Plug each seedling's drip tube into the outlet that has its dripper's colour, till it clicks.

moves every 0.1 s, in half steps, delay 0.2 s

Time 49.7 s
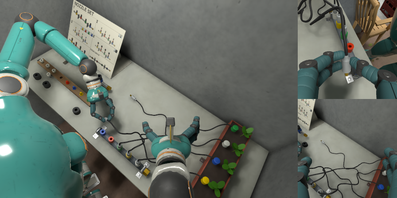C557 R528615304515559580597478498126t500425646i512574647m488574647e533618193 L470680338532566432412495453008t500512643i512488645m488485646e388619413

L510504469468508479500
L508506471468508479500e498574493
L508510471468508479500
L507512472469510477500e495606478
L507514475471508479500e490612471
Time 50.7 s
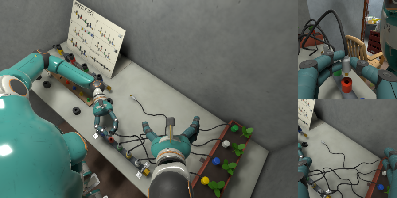C557 R528615304515558580597478498126t500425646i512574647m488574647e533618193 L475683324534511407406506466008t500512643i512488645m488485646e386661405

hold
hold
L500502500
L500508500501502498500
L499516502500502497500e496518489
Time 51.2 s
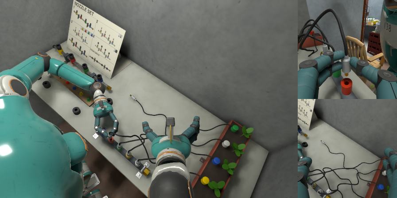C557 R528615304515559580597478498126t500425646i512574647m488574647e533618193 L475684323534510407406506466008t500512643i512488645m488485646e386664403

L499520502e493526484
L500522500e494524485
L500520500
L500518500
L500516500
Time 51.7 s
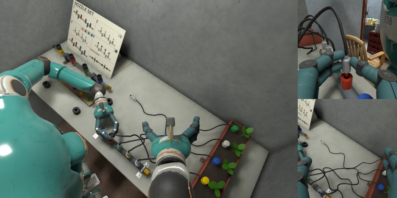C557 R528616304515559580597478498126t500425646i512574647m488574647e533617193 L474689323534509406406507467008t500512643i512488645m488485646e385669400

L500518500
L500518500
L500520500
L500522500
L500522500
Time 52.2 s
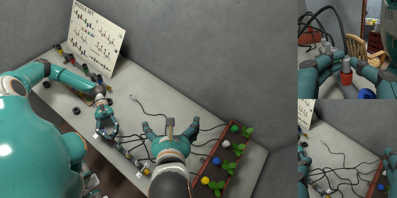C557 R528615304515559580597478498126t500425646i512574647m488574647e533617193 L474691323533509406406507467008t500512643i512488645m488485646e385670399

hold
hold
L500510500
L500504500
L501500498
L501496498
